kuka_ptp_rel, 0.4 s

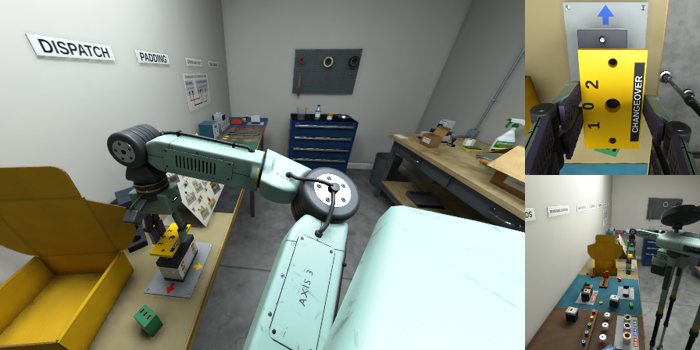R joints 83 111 -71 111 117 -100 89, 610 -156 157, -1 0 -100, -82 -57 0, 56. Torso joints 620. Base. Camera 216 -68 524, 57 -65 -50, -75 -66 0

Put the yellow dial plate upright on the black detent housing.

PTP_REL {A1 -1.42, A2 -1.00, A3 -2.46, A4 -1.13, A5 -1.98, A6 1.09, A7 -0.99}
GRIP(48.7)
